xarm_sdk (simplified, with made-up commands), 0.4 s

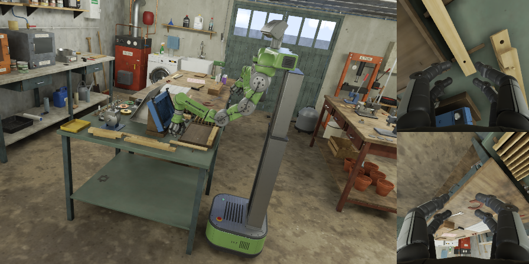R 240 -621 254, 27 -33 -91, 77 64 0, 48, tips 18 -32 147, 18 32 146, -18 32 146, -18 -32 146. L 552 127 77, -2 -1 -100, 49 87 -2, 42, tips 19 29 146, 18 -29 147, -18 -29 147, -18 29 146. Base. Camera 157 1772 833, 14 -91 -39, -97 -21 14
right.set_servo_cartesian([240.4, -620.6, 253.9, -179.9, 25.1, 130.1])
right.set_gripper_position(326)
right.move_thumb(18.4, -32.4, 146.6)
right.move_index(18.4, 31.9, 146.3)
right.move_middle(-18.4, 31.9, 146.3)
right.move_ring(-18.4, -31.9, 146.3)
left.set_servo_cartesian([552.3, 126.5, 77.5, -179.1, -0.6, 150.9])
left.set_gripper_position(284)
left.move_thumb(18.6, 29.1, 146.2)
left.move_index(18.4, -29.1, 146.7)
left.move_middle(-18.4, -29.1, 146.7)
left.move_ring(-18.4, 29.0, 146.2)
base.move(0.0, 0.0, 0.0)

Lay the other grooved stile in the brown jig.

right.set_servo_cartesian([240.3, -620.4, 254.0, -179.8, 25.1, 130.1])
right.set_gripper_position(327)
right.move_thumb(18.4, -32.3, 147.1)
right.move_index(18.4, 32.4, 145.9)
right.move_middle(-18.4, 32.4, 145.9)
right.move_ring(-18.4, -32.3, 145.9)
left.set_servo_cartesian([631.6, 203.9, 77.2, -180.0, 0.0, 171.6])
left.move_thumb(18.6, 28.6, 146.1)
left.move_index(18.4, -29.8, 146.7)
left.move_middle(-18.4, -29.8, 146.7)
left.move_ring(-18.4, 28.8, 146.1)
base.move(0.1, 0.1, 0.0)
